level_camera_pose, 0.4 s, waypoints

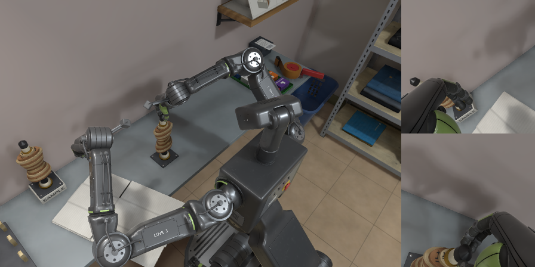R -95 860 854, 2 100 0, -48 0 88, 18, tips 14 33 123, 23 67 125, 6 64 124, -10 43 56, -22 41 51. L -307 839 627, 0 100 0, 73 0 -68, 60, tips 15 -9 124, 23 -84 125, 7 -84 125, -10 -40 66, -21 -39 59. Base. Camera 1123, 4 74 67, 100 -6 0
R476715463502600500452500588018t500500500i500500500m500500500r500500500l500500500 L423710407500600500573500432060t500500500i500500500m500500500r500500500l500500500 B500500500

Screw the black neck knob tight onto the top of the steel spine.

R475715464501600501470500595003t506527489i498488497m500491496r500499501l501499501 L423710407499600501574501432060
